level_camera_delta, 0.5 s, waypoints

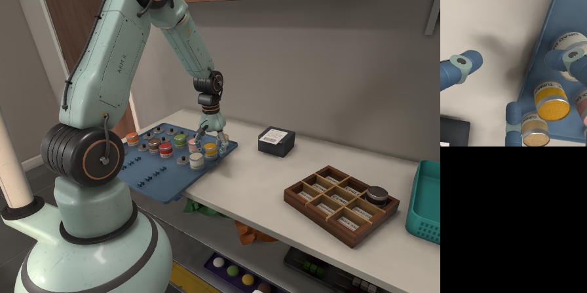R -48 498 861, 1 100 1, -62 0 79, 67, tips 0 -41 146, 36 21 147, -36 21 146. Base. Camera 605, -3 49 87, 100 6 0

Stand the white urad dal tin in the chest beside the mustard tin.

R426508536500499501501t500500500i500500500m500500500 B500500500
